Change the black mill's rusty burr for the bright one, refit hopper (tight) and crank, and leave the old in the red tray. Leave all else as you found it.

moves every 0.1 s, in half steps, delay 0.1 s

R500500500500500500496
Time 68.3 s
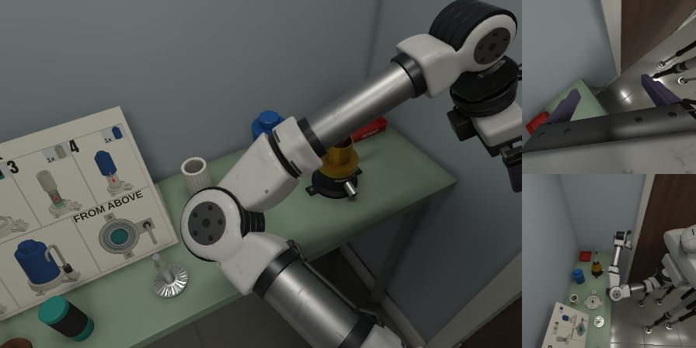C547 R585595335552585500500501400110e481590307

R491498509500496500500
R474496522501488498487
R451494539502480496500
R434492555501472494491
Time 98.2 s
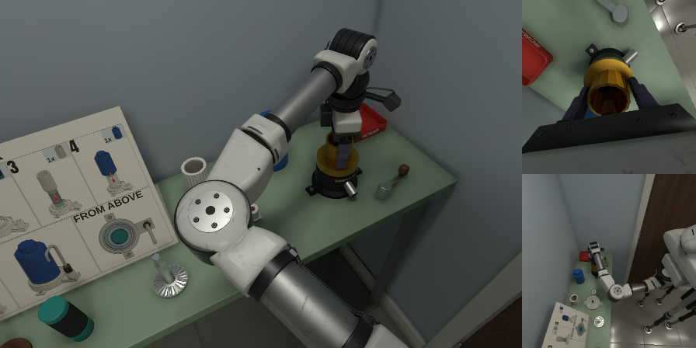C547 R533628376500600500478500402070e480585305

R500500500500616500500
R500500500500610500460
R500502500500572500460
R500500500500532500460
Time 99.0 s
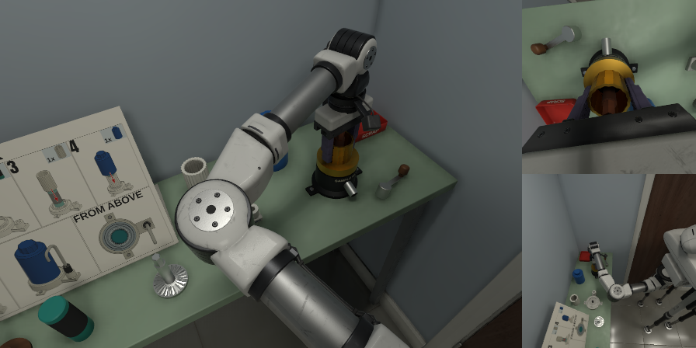C547 R533628376500600500418500443057e480585305

R500500500500500500490
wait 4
R500500500500454500500
R500500500500406500500
R500500500500384500500
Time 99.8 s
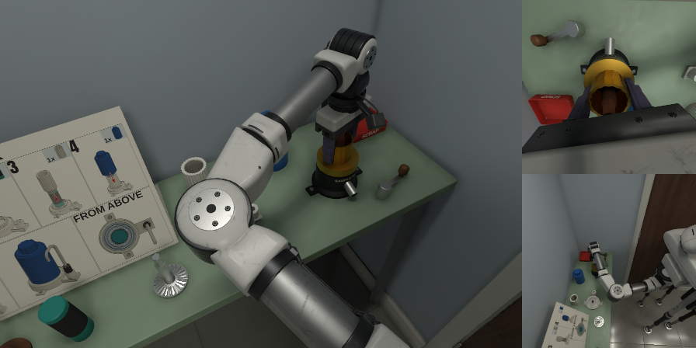C547 R533628376500600500448500415057e480584304

R500500500500384500500
R500500500500384500500
R500500500500382500500
R500500500500382500500
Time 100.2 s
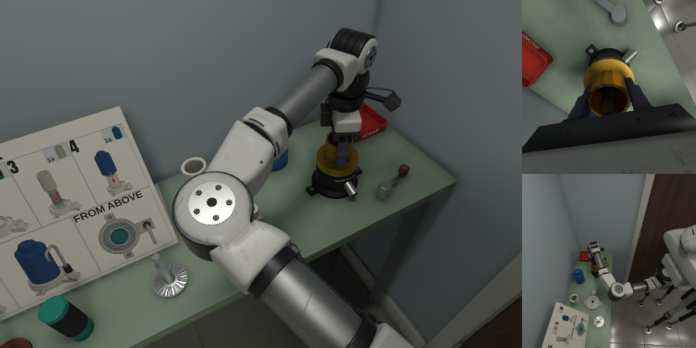C547 R533628376500600500528500404057e481580303

R502500501500382500500
R502500501501384498500
R502500501501384498500
R502500501500384500500
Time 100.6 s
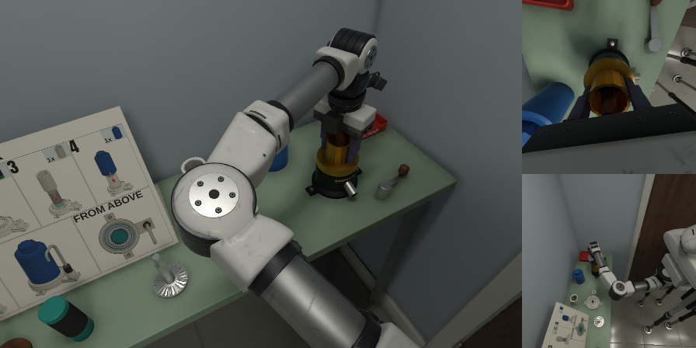C547 R533628376500600500585500447057e481575302

R502500501500382500500
R502500501500382500500e505482496
R502500501501382498500e498502499
R502498501501384498500
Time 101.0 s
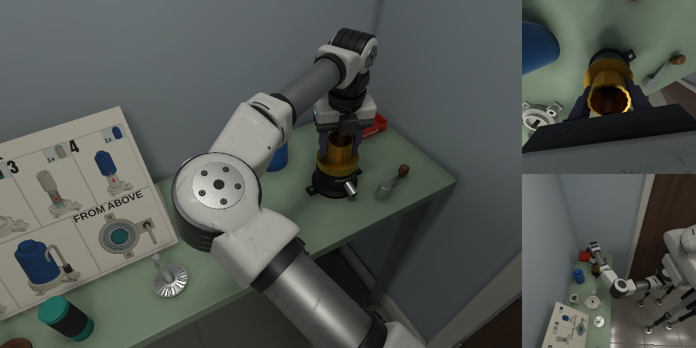C547 R533627376500600500596500528057e482571301

R502496501501384498500e499504502
R502496501501382498500e497508501
R502494501501382498500
R502494501501384498500e501496498
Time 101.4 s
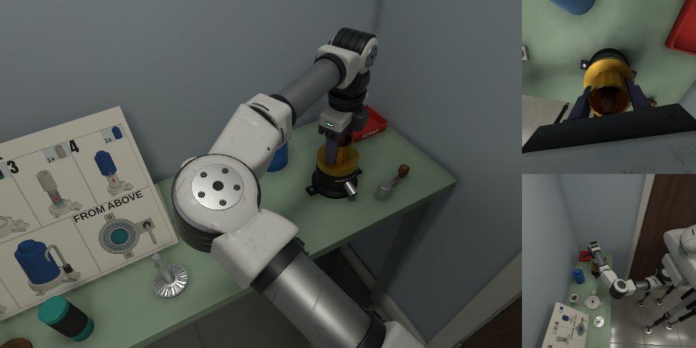C547 R533627376499600500544501590057e482571301

R502492501501384498500e498502499
R500492500501382498500e501494498
R500490500501390498500
R500490500501430498500
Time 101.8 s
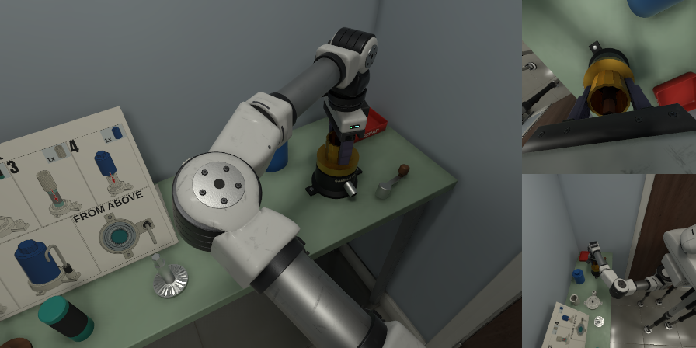C547 R533627376500600500458500591057e483569301

R500492500500472500500
hold
hold
R500476500
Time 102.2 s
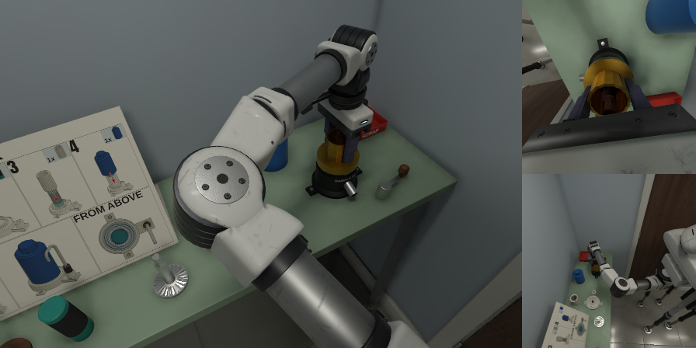C547 R533626376500600499454500589057e483568301

R500450500
R501418498
R499400497500504500500
R492396489500518500500
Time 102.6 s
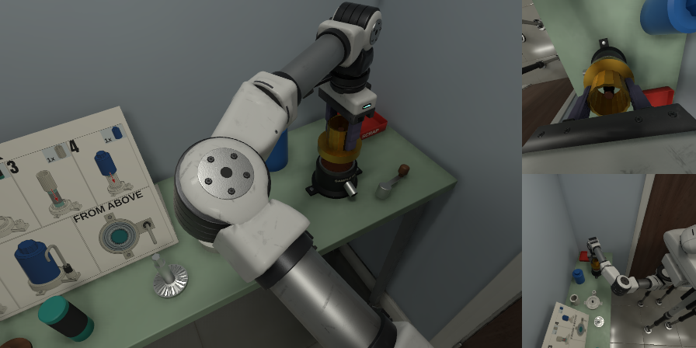C547 R533612376500600500455500589057e486562299

R482410479500536500500
R473440469500554500500
R470472463500566500500e469514474
R467498461500572500500
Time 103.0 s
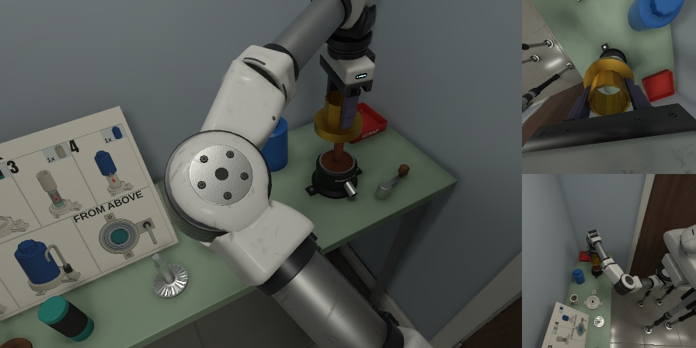C547 R528599369500600500494500600057e483559294

R465510460500572500500
R465518460499572502500
R467524461499574502500
R467530461500574500500
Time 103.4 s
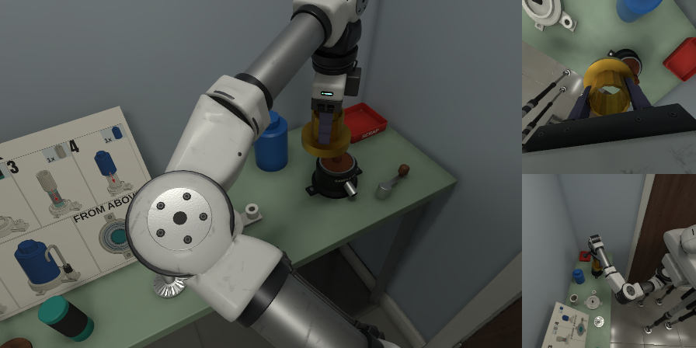C547 R522602362500600500539500592057e475566288

R467534461500572500500
R467544461500572500500e464536458
R468556462500572500500e467530452
R469580465500566500500e467544457
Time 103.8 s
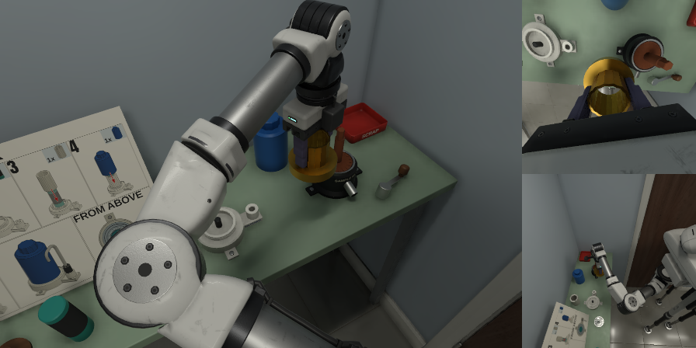C547 R515612354500600500580500561057e468574279

R473598469500556500500
R483610481499536502500
R493608492500516500500
R499588497500504500500
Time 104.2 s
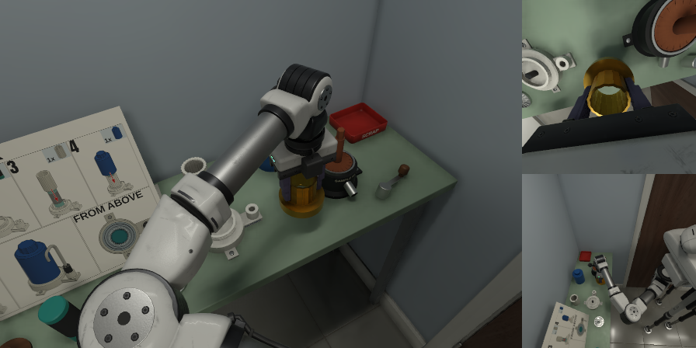C547 R511633349500600500593500536057e462586274

R499566497
R500542500
R500528500
hold
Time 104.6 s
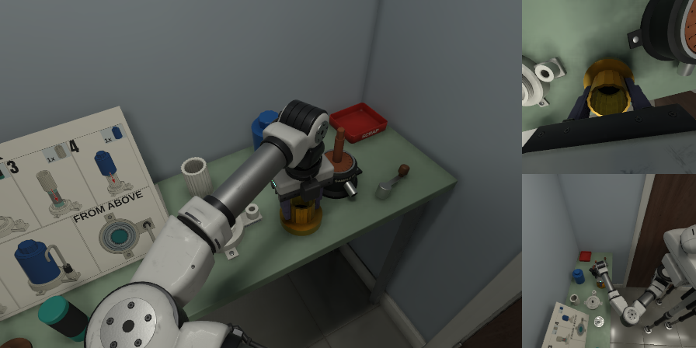C547 R511644349500600500593500536057e462591274

R500502500
hold
hold
R500502500500500500519
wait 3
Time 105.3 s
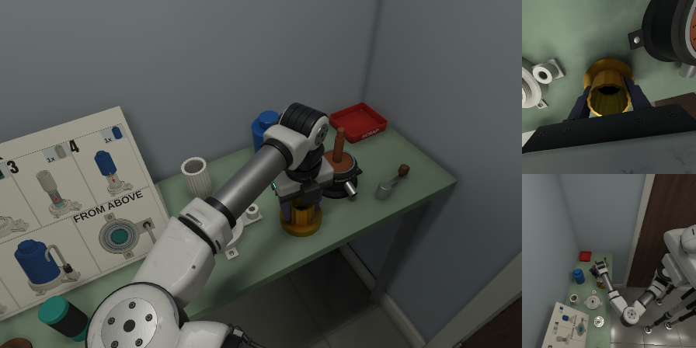C547 R511644349500600500593500536068e462591274

hold
hold
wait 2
R500478500
R500454500
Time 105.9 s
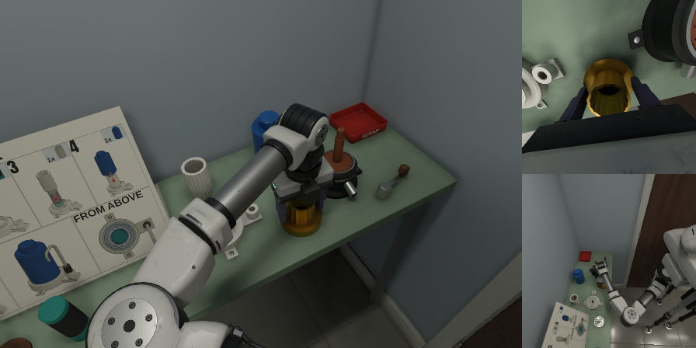C547 R511642349500600500593500536076e462591274

R502426501502500501500
R507408504504502500494e509462505
R520396518514508503500
R536398534527514505483
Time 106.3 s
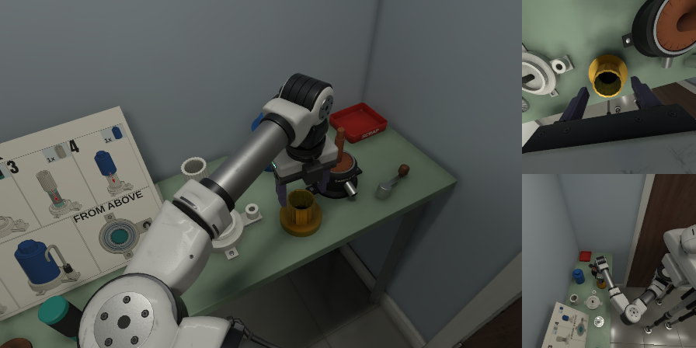C547 R513626351499600505594499534075e463583275

R555408550541522509500
R567422562552526510485
R568444567553528511500
R566466568552526510500
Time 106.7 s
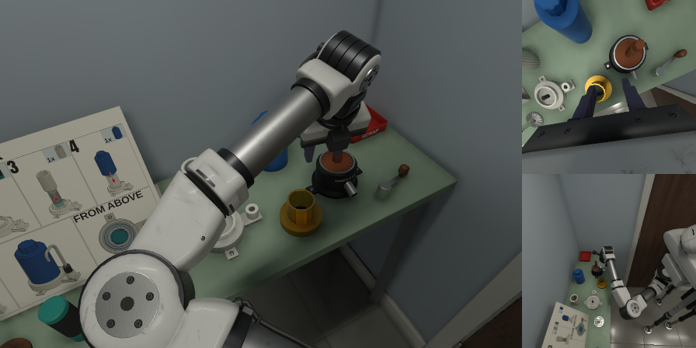C547 R527608364495591541599499514046e466576278

R552502563542520507500e504522525
R537536557529514505500
R519562545515508501500
R507570533506504501500
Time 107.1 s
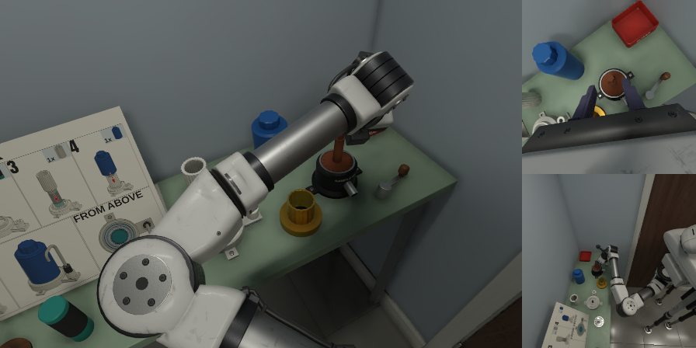C547 R533616375497582557600500505046e467581283

R500560521
R500544513502500501460
R499522506500500500460
R500508500500500500460
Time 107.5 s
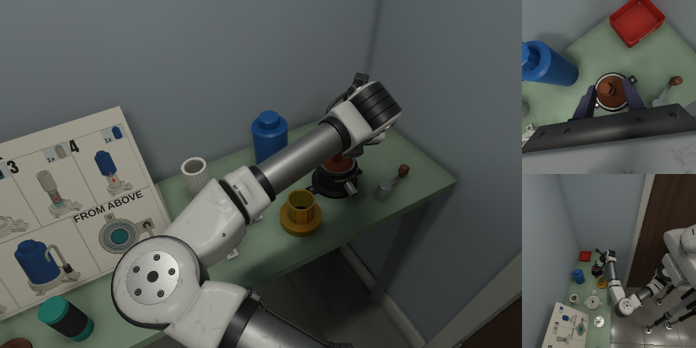C547 R533624378497582558600500505046e467586285

hold
R500500500500500500462
hold
hold
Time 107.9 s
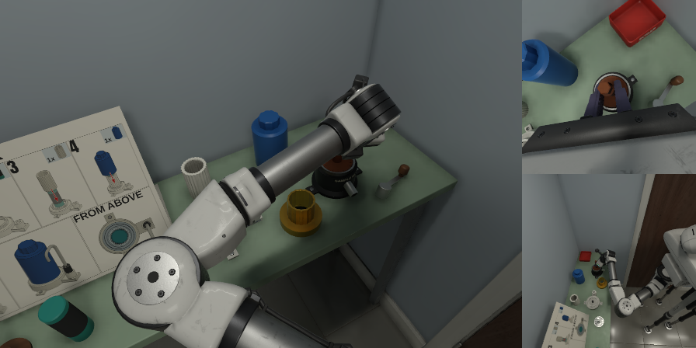C547 R533624377497582557600500505020e467586285

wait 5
R500478500
R500454500
R501422503
R503406506
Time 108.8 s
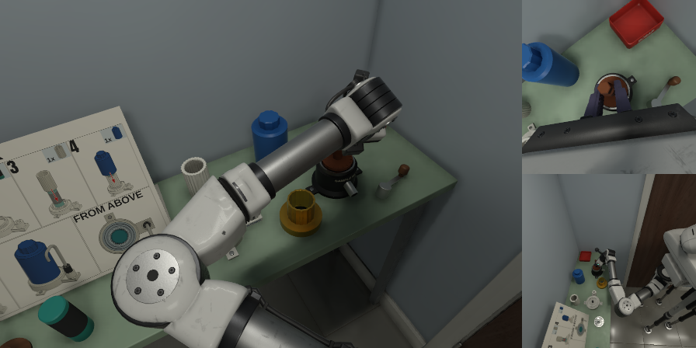C547 R533618377497582557600500505020e468582285

R511406522
R520424538501502498500
R532460563500504500500
R540492581502506501500
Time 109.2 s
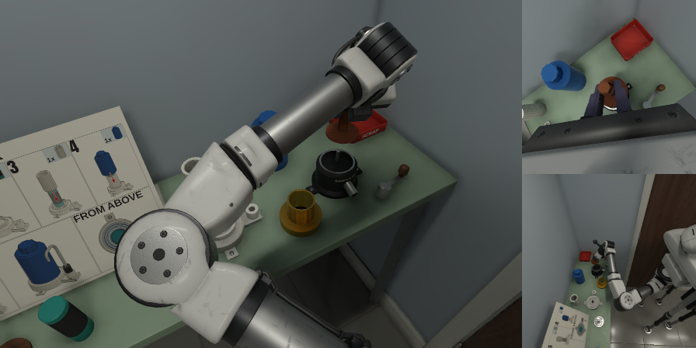C547 R536601383498582557600500504020e474575292

R547520594502506501500
R549534598502506501500
R550540600500506500500
R550540600500506500500
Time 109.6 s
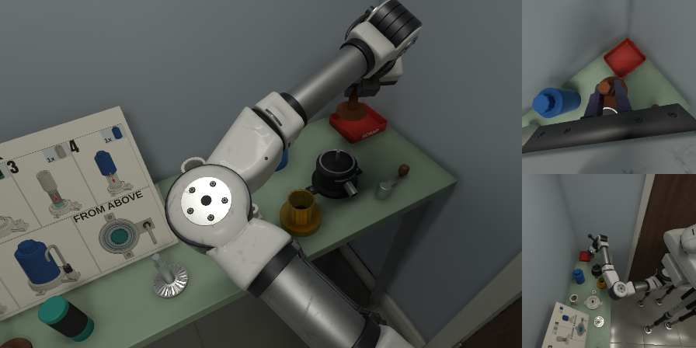C547 R547607405500582557600500499020e486577308

R547546597503506499500
R544552590503506499500
R534564571502506501500
R525574550
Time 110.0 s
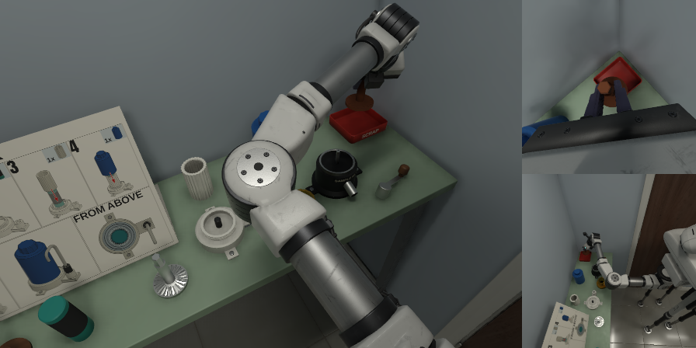C547 R555616422503582557600500495020e498583320

R513566526
R506548510
R499524502
hold
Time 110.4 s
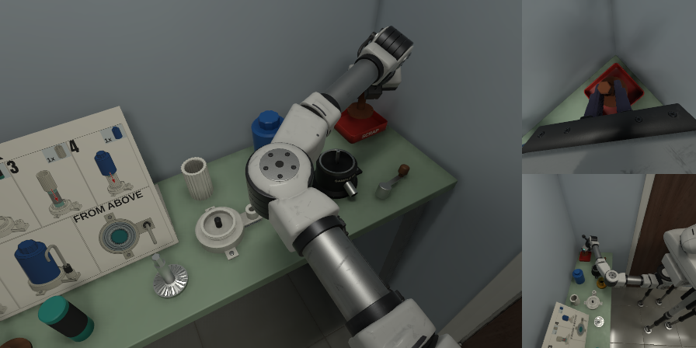C547 R557628427503582558600501494020e500589322

hold
hold
R501516498
R501534498
R500544500
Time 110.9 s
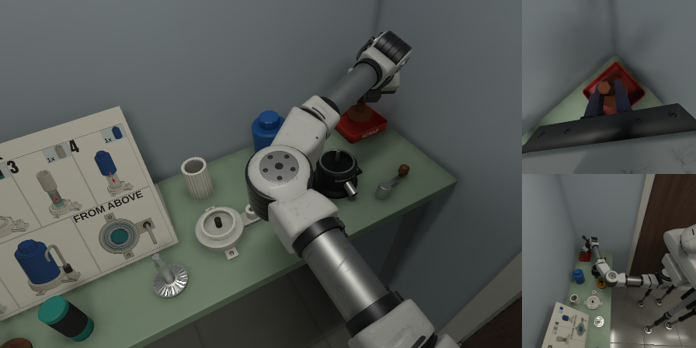C547 R557631427503582558600501494020e500590322

R498538499
R501528498
R501518498
R500510500
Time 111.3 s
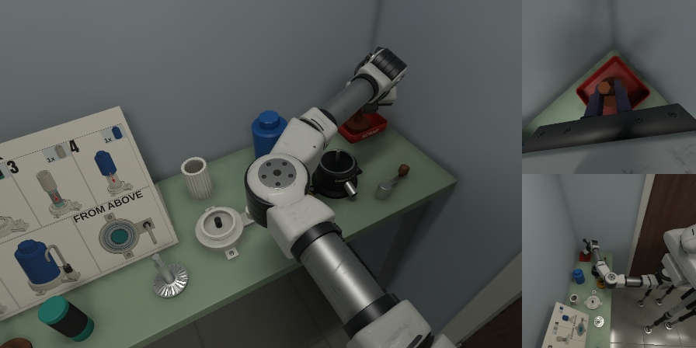C547 R557638427503582558600501494020e499593323

hold
hold
R500498500
hold
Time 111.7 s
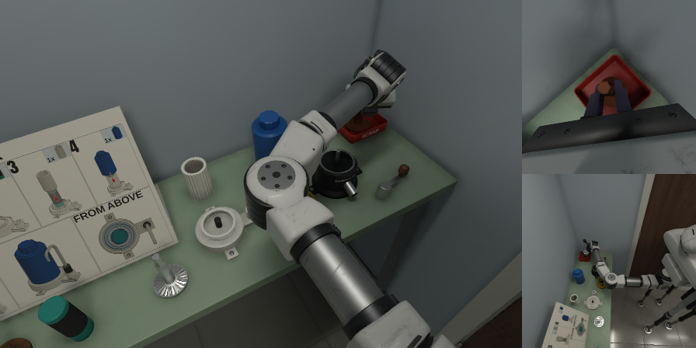C547 R557638427503581558600500494020e499594322

hold
hold
R500500500500500500524
hold
hold
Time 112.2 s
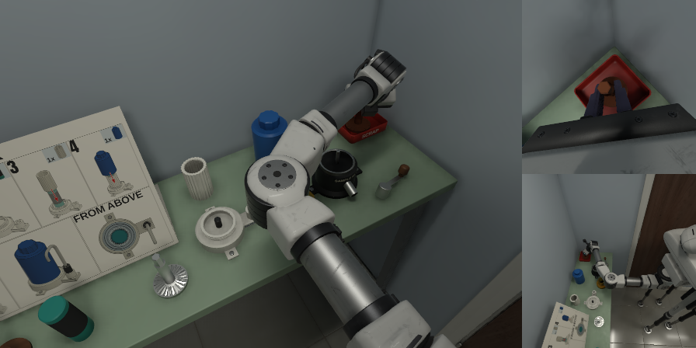C547 R557638427503582558600500494025e499593323

hold
hold
hold
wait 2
R499480493
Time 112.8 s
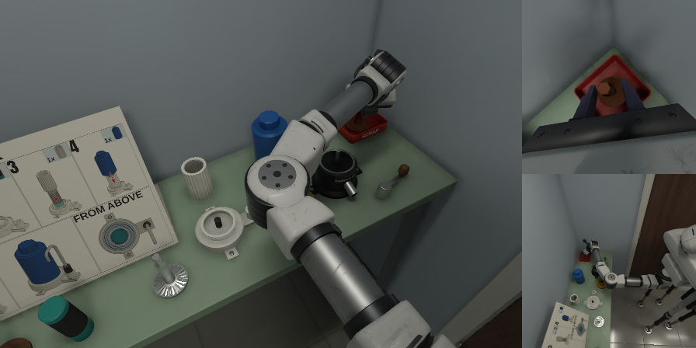C547 R557638427503582558600501494044e499593323

R500456484
R497426473
R491408463
R473404449500494500500
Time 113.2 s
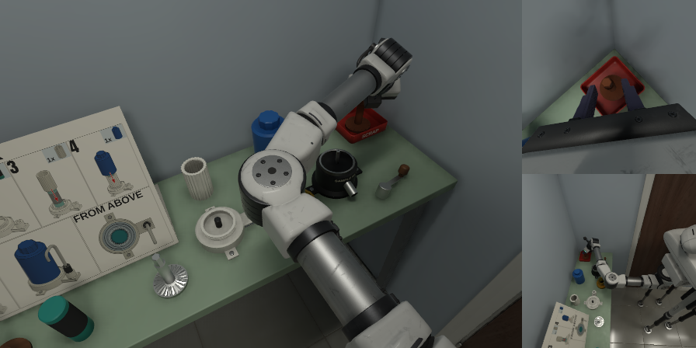C547 R556625422503582558600501494044e496587320

R454414434498488499500
R433442422498482499500
R417470418498480499500
R409496416498476499500
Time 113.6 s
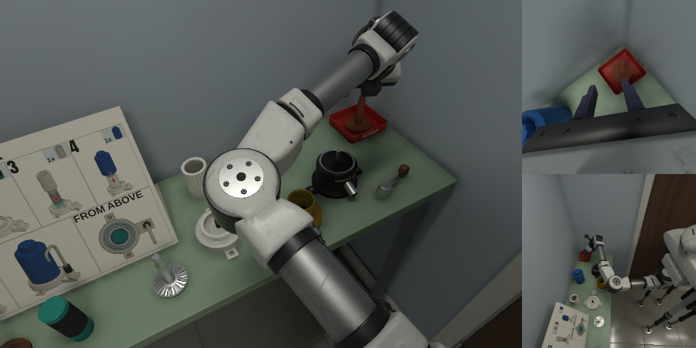C547 R544612407497582558600500505044e485578308

R405508416498474499500
R405512416498474499500
R402512417498474499503
R402512417497474501500
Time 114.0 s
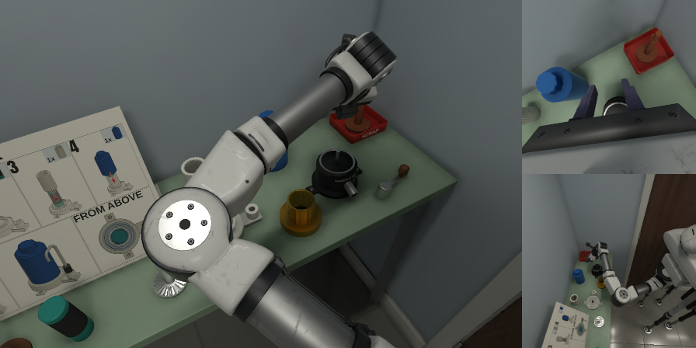C547 R525614390487582556597499523044e472577291

R402514417497474501500
R403514415500476500500
R403514415500476500500
R405512416498474499500
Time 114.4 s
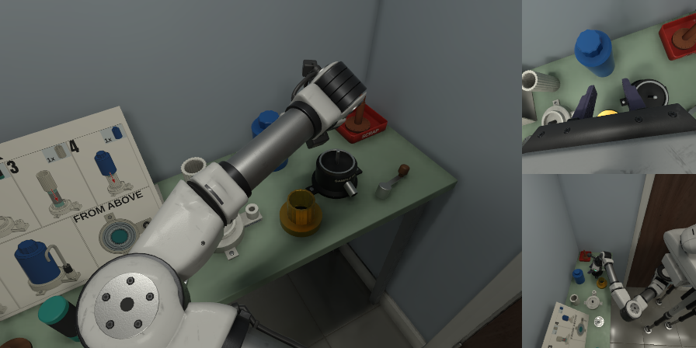C547 R505616372478582553592500539047e463578270

R405512416498474499500
R406512414498474499500
R406512414498476499500e487520399
R405510416497476501500
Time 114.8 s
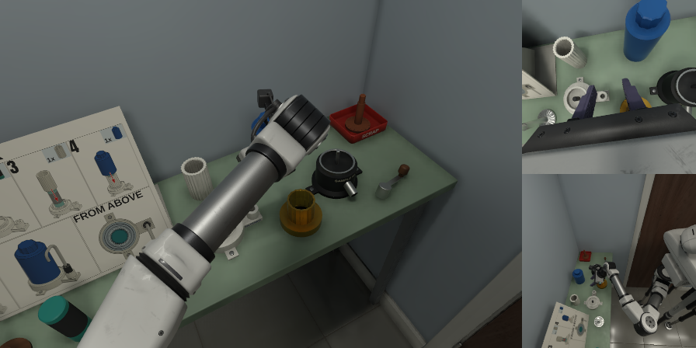C547 R486618354469583547583499555047e459581249

R405510416497474501503
R406510414498474499500
R406512414500474500500
R406512414500476500500
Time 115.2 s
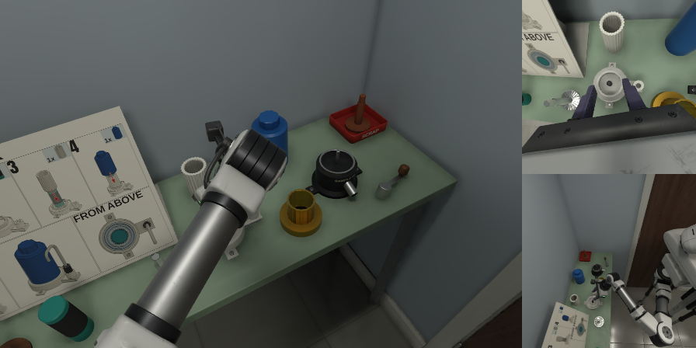C547 R466621336461583541572500569050e460585228

R407510415498476499500
R412510420498476499500
R420508429499478502500
R439508444499484502500
